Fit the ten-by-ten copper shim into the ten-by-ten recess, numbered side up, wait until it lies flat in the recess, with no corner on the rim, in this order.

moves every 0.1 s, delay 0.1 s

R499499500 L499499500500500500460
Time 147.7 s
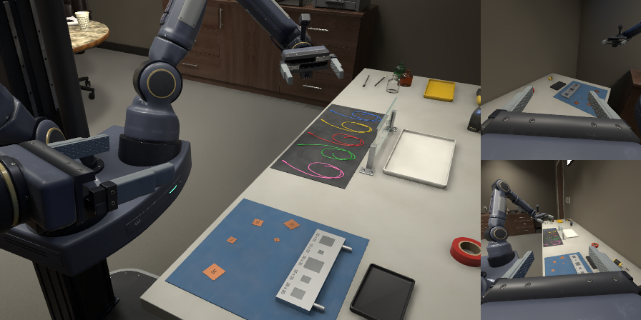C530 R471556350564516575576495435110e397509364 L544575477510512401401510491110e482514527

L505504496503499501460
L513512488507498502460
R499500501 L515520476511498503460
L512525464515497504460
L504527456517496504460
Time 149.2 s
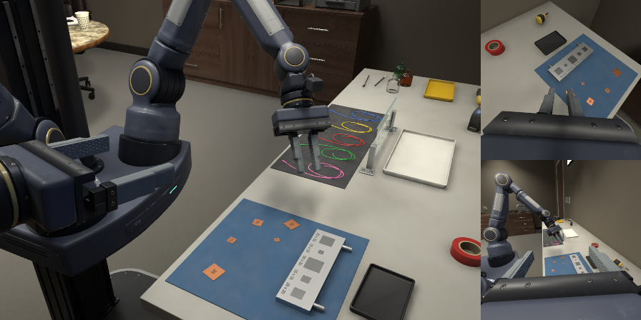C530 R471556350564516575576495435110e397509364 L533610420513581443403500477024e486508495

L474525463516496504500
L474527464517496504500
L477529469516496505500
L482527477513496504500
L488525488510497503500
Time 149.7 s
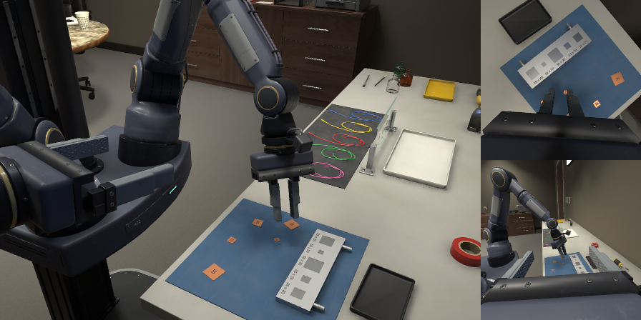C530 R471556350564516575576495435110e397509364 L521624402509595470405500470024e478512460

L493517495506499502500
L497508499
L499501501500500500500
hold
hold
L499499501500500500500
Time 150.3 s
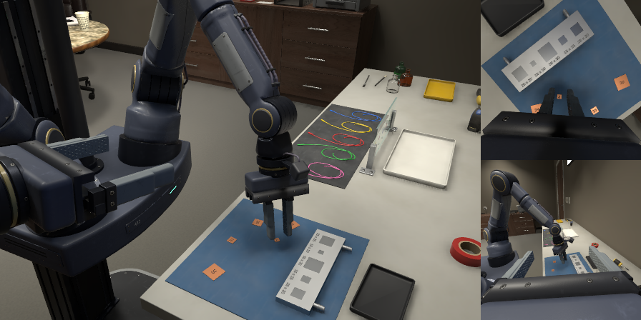C530 R471556350564516575576495435110e397509365 L520629401508597475405500469024e477515454

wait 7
L500501503500500500490
L500505504
L499508504
L499510504
L500508504
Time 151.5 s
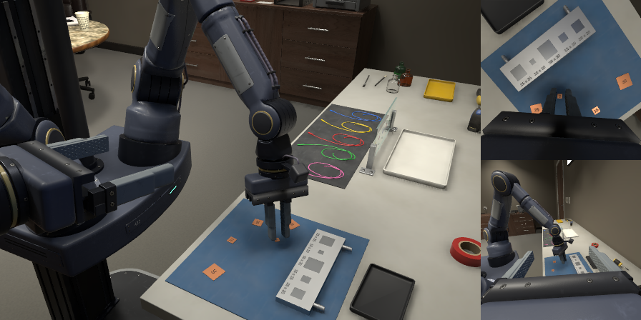C530 R471556350564516575576495435110e397509364 L520631402508597476405500469014e478516453

L500506503
L500504501
L499503501
L499501501
L499501501
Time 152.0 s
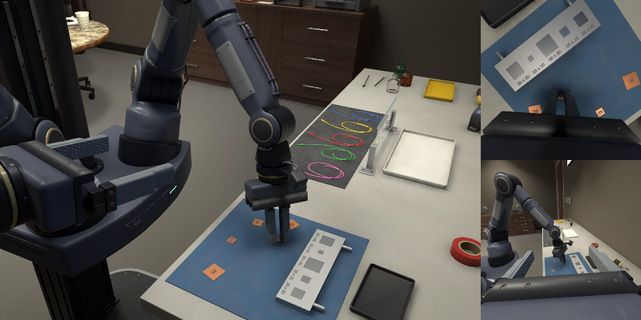C530 R471556350564516575576495435110e397509364 L520634402508597476405500469014e479517452

hold
hold
hold
L499501501500500500496
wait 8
L500500501
L500499501
L500498501
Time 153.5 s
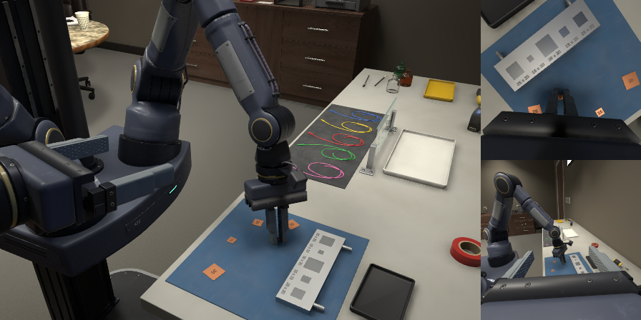C530 R471556350564516575576495435110e397509364 L520634402508597476405500469010e479517452

L500498501500500500504
hold
hold
hold
L499500501
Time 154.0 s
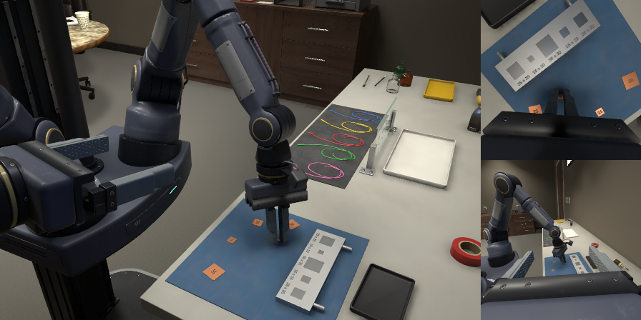C530 R471556350564516575576495435110e397509364 L520634402508597476405500469014e479517452

L499501501
hold
L500501502
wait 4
L500501501500500500496
hold
hold
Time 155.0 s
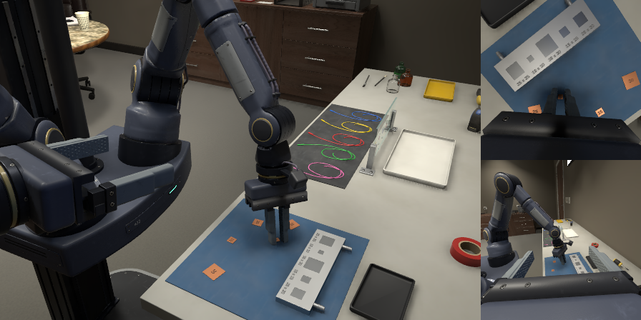C530 R471556350564516575576495435110e397509364 L520634402508597476405500469014e479517452

hold
hold
hold
hold
hold
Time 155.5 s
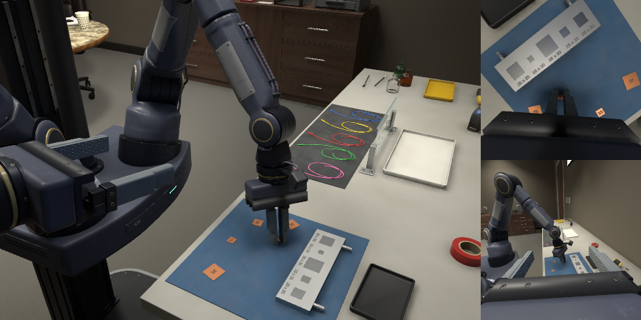C530 R471556350564516575576495435110e397509364 L520634402508597476405500469010e479517452

L499501502500500500497
L499501502500500500508
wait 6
L500496501500495500500
L501492501500491500500
L504487499500487500500
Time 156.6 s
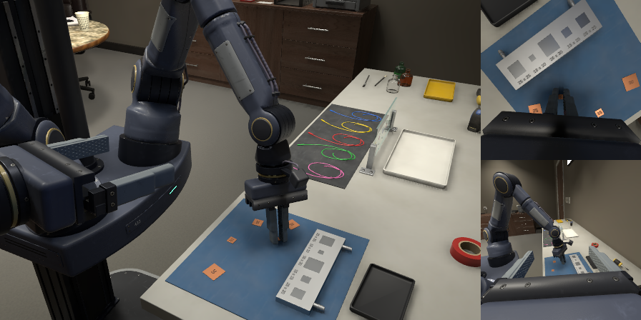C530 R471556350564516575576495435110e397509364 L520633402509597476407500462009e477517452

L507485497500485500500
L510487496500484500500
L512490495500483499500
L514493494500483499500e484509480
L514495493500484500500e483513476
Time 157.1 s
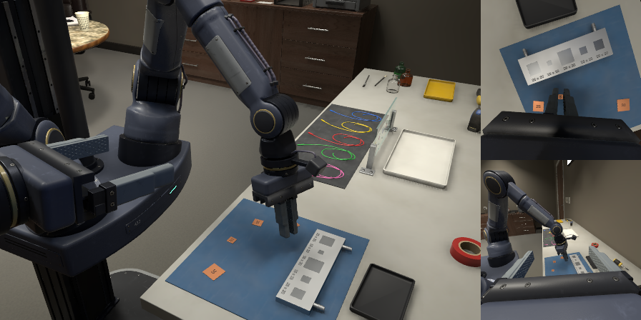C530 R471556350564516575576495435110e397509364 L526627400517597480423500436009e469518445

L515498494500484500500e485516475
L515500494500484500500e487518474
L513503494500485499500e489520476
L511505495500486499500e490521477
L508506497499488500500e492519481
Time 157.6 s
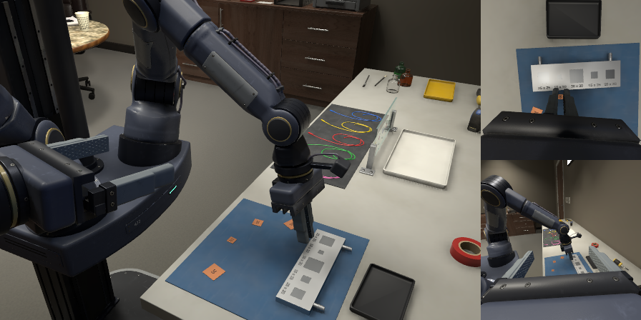C530 R471556350564516575576495435110e397509365 L533628396522597486444501417009e462528432

L505505499499492500500e495513487
L502503501500496500500
L500501501
hold
hold
hold
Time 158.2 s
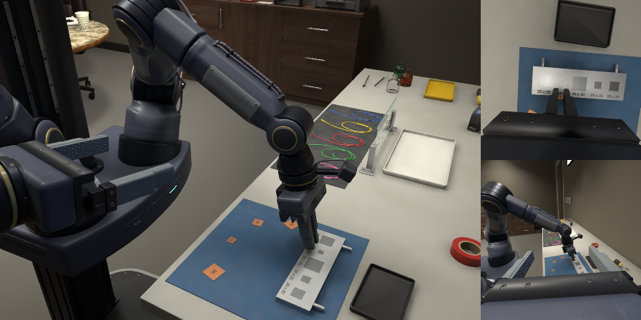C530 R471556350564516575576495435110e397508364 L535629395522597488451500413009e461531429

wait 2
L508500497500499500500e503509494
L516501492e506517488
L516503492e506518488
L510503495e504513492
L504502499e500509495
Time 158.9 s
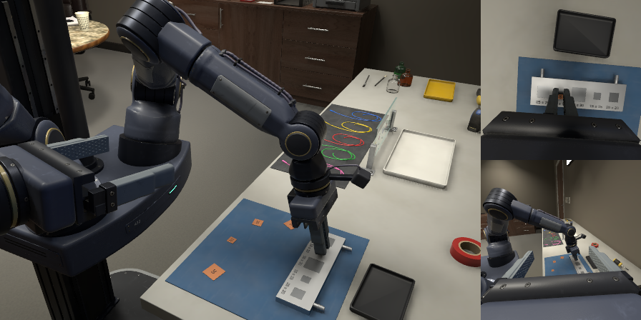C530 R471556350564516575576495435110e397508364 L540631392522597488451500413009e463537425

L501501500e498506496
Le498504497
L500499501500500500510
L500500501500500500506
hold
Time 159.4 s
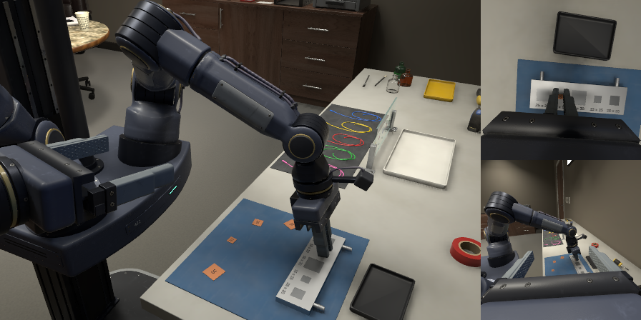C530 R471556350564516575576495435110e397509365 L541631392522597488451500413009e462539424

hold
L499499501
hold
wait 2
L500498502
L500496503
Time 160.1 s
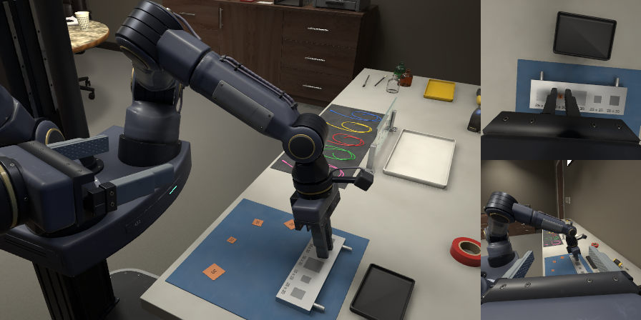C530 R471556350564516575576495435110e397509365 L541631392522597488451500413015e462539424

L502497505
L503499507
L503501506
L500501503
L499501501
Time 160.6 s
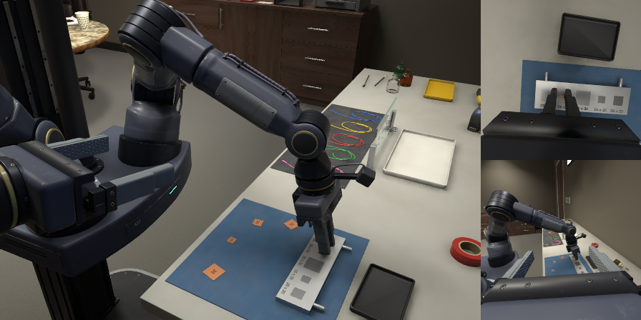C530 R471556350564516575576495435110e397509365 L542631394522597488451500413015e463538424

L499501501
hold
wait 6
L498486501500500500535
L496471502
L492456505
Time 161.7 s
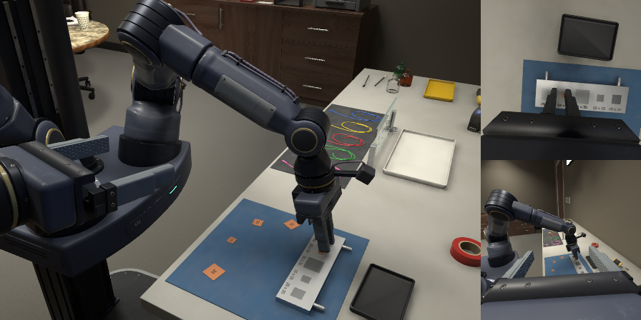C530 R471556350564516575576495435110e397509365 L541625394522597488451500413016e461536426

L489451508
L488459508
L490472506500500500500e484492505
L494486504e489499499
L498495502
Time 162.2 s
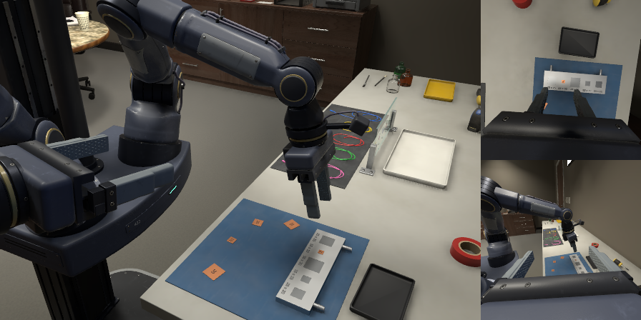C530 R471556350564516575576495435110e397509365 L536608397523597487451500413050e454528431

hold
hold
hold
hold
hold
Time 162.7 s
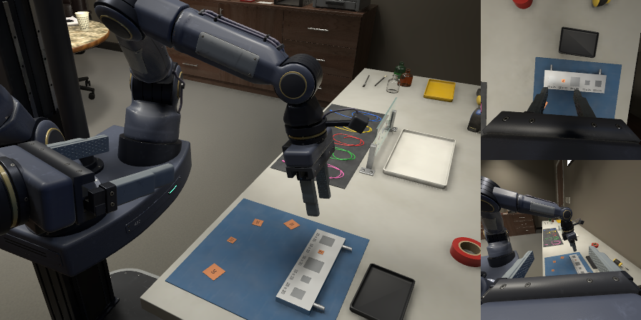C530 R471556350564516575576495435110e397508364 L536608397522597488451500413050e453528430

hold
hold
hold
hold
hold
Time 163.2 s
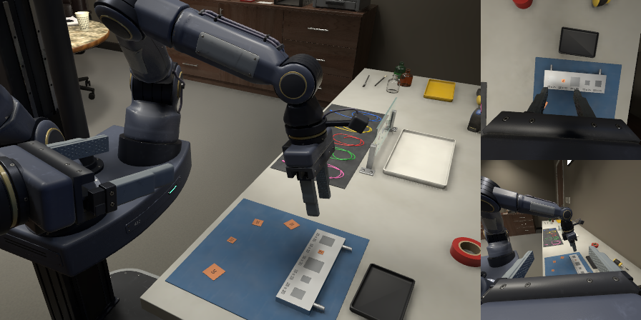C530 R471556350564516575576495435110e397508364 L536608397522597488451500413050e453528430

hold
hold
hold
hold
hold
